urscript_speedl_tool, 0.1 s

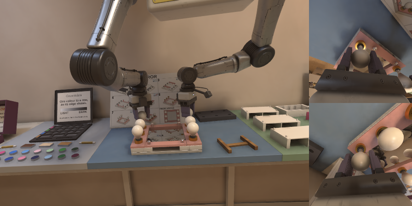R 135 260 817, 0 100 0, -53 0 -85, 43. L -81 261 830, 0 100 0, 92 0 39, 43. Base. Camera 361, -2 24 97, 100 8 0

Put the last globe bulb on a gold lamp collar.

speedl(in_tool([0.000, 0.000, 0.035, 0.04, 0.02, 0.17]), a=5) # right
rq_move(145) # right
speedl(in_tool([0.000, 0.000, 0.035, 0.00, 0.00, 0.18]), a=5) # left
rq_move(144) # left
set_base([0.000, 0.000, 0.00])
